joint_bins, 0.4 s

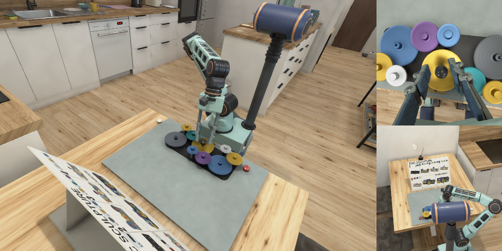R joints -85 -45 -47 128 139 -71 34, 357 46 843, 29 11 -95, 31 -95 -1, 39. Torso joints 55. Base. Camera 931 282 1372, -69 -38 -61, -54 84 9

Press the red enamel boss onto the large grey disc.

103 126 130 114 135 121 103 84 128 128 128 128
